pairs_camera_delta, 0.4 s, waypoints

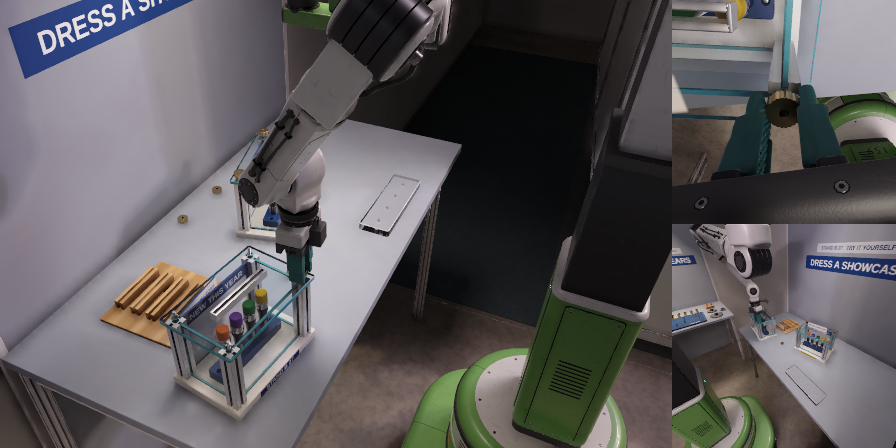R -65 85 1069, -1 79 61, 33 -58 75, 24. Base. Camera 906, 1 -79 -61

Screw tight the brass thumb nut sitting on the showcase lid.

position x=+0 y=-2 z=+0 rotation rx=+0.0 ry=-0.2 rz=-0.1 grip=+15 | base forward=+0 left=+0 turn_left=+0.0
